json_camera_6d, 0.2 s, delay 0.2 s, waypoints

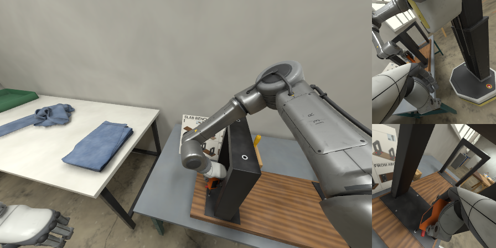R 125 256 573, -2 77 64, 100 1 2, 36, tips 14 24 134, 26 74 135, 8 78 135, -12 68 131. L -367 327 346, 0 80 61, -100 6 -8, 22, tips 15 -32 134, 26 -70 135, 7 -69 135, -11 -44 71. Base. Head -2 37. Camera 1421, 0 -79 -61
{"right": {"position": [0.125, 0.256, 0.573], "rotation": [-0.002, -0.642, 0.767, 1.000, 0.014, 0.015], "gripper": 0.036, "thumb": [0.014, 0.024, 0.134], "index": [0.026, 0.074, 0.135], "middle": [0.008, 0.078, 0.135], "ring": [-0.012, 0.068, 0.131]}, "left": {"position": [-0.367, 0.327, 0.346], "rotation": [0.095, 0.604, -0.792, -0.996, 0.055, -0.077], "gripper": 0.022, "thumb": [0.015, -0.032, 0.134], "index": [0.026, -0.070, 0.135], "middle": [0.007, -0.069, 0.135], "ring": [-0.011, -0.044, 0.071]}, "base": [0.000, 0.000, 0.000], "head": [-0.036, 0.652]}

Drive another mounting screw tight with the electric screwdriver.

{"right": {"position": [0.118, 0.237, 0.562], "rotation": [0.018, -0.641, 0.767, 1.000, 0.023, -0.004], "gripper": 0.021, "thumb": [0.017, 0.064, 0.119], "index": [0.023, 0.051, 0.127], "middle": [0.006, 0.062, 0.130], "ring": [-0.012, 0.067, 0.130]}, "left": {"position": [-0.366, 0.327, 0.346], "rotation": [0.095, 0.604, -0.792, -0.995, 0.054, -0.078], "gripper": 0.023, "thumb": [0.015, -0.032, 0.134], "index": [0.026, -0.070, 0.135], "middle": [0.007, -0.069, 0.135], "ring": [-0.011, -0.043, 0.071]}, "base": [0.000, 0.000, 0.000], "head": [-0.036, 0.652]}
